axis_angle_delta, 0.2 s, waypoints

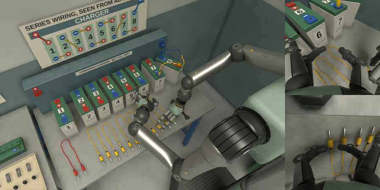R 426 110 773, -2 19 -98, -12 98 19, 25, tips 0 -22 129, 23 103 129, 0 20 130, -23 102 129. L 568 200 881, 60 -61 -52, -73 -68 -6, 33, tips 0 26 144, 23 -98 134, 0 -25 146, -23 -102 129. Base. Camera 4 614 1918, 48 -31 -82, -51 -86 2

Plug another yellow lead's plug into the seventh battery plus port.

right position: 0.0 -0.1 -0.5; gripper: 2.4; thumb: 0.0 0.0 -0.1; index: 0.0 0.0 0.0; middle: 0.0 0.0 0.0; ring: 0.0 0.0 0.0
left position: 0.0 -0.2 0.0; rotation: 0.43 0.02 0.90 0.8; gripper: 3.3; thumb: 0.0 0.0 0.0; index: 0.0 -0.5 -0.5; middle: 0.0 0.0 0.0; ring: 0.0 0.0 0.0
base: 0.1 -0.1 0.0
